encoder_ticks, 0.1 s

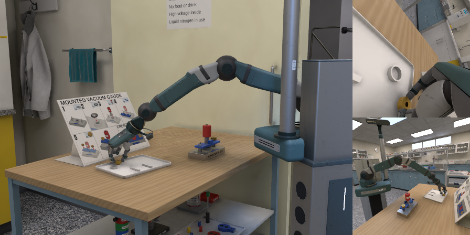R joints -68 62 63 14 -31, 345 702 25, 34 2 -94, -5 100 0, 11, tips 15 28 124, 15 64 125, 7 44 72. Torso joints 609. Base. Camera -1207 927 455, 94 -29 -16, -30 -96 -1
1271,2756,2760,2205,1692,11,15,28,124,15,64,125,7,44,72,609,0,0,2048

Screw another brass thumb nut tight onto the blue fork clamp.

1271,2756,2760,2205,1692,0,17,43,120,18,51,120,7,44,70,609,0,0,2048
